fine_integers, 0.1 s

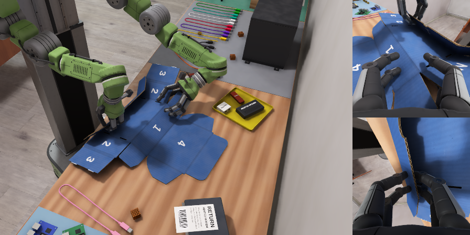R 439 -105 42, -24 -4 -97, 97 4 -24, 0, tips 17 -13 144, 18 2 142, -18 8 144, -18 -7 142. L 520 106 44, -26 -83 -48, -95 32 -3, 50, tips 18 33 146, 18 -33 146, -18 -31 144, -18 37 146. Base. Camera 1150 -503 891, -47 51 -72, 71 70 3
43884,-10465,4152,-20647,-21501,2991,0,1717,-1255,14429,1842,234,14183,-1842,828,14374,-1842,-710,14150,51968,10601,4407,12502,-17800,7785,5000,1849,3307,14642,1842,-3292,14642,-1842,-3083,14446,-1842,3682,14625,0,0,0

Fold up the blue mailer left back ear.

44330,-9312,4334,-20729,-21354,2445,0,1850,1177,13036,1842,-2160,12417,-1842,-2353,12216,-1842,2044,12402,49679,6053,3830,10689,-18314,6370,4983,1842,3314,14636,1842,-3264,14615,-1842,-3550,14839,-1842,3333,14657,10,-14,-2
